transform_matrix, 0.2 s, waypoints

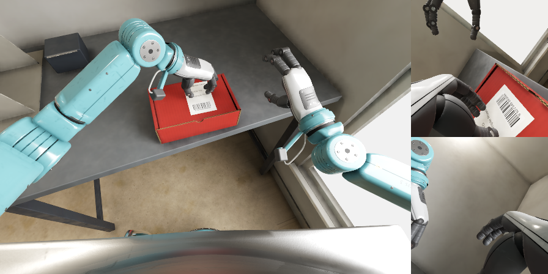R 476 -168 1040, 84 29 -45, 43 15 89, 73, tips 15 3 124, 21 91 125, 4 91 125. L 523 -2 952, 22 1 -98, -24 97 -5, 33, tips 18 -22 125, 21 -71 125, 4 -70 125. Base. Camera 128 -3 1368, 50 -2 -86, -4 -100 0
right matrix: -0.328 0.427 0.843 0.476 0.945 0.149 0.292 -0.168 -0.001 0.892 -0.452 1.040; gripper: 0.073; thumb: 0.015 0.003 0.124; index: 0.021 0.091 0.125; middle: 0.004 0.091 0.125
left matrix: -0.945 -0.244 0.217 0.523 -0.249 0.969 0.007 -0.002 -0.212 -0.048 -0.976 0.952; gripper: 0.033; thumb: 0.018 -0.022 0.125; index: 0.021 -0.071 0.125; middle: 0.004 -0.070 0.125
base: 0.000 0.000 0.000

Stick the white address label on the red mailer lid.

right matrix: -0.325 0.427 0.844 0.476 0.946 0.148 0.290 -0.166 -0.001 0.892 -0.452 1.039; thumb: 0.015 0.004 0.124
left matrix: -0.946 -0.243 0.214 0.487 -0.247 0.969 0.005 -0.011 -0.209 -0.048 -0.977 0.951; gripper: 0.031; thumb: 0.016 -0.023 0.125; index: 0.021 -0.070 0.126; middle: 0.004 -0.070 0.126
base: 0.000 0.001 0.000
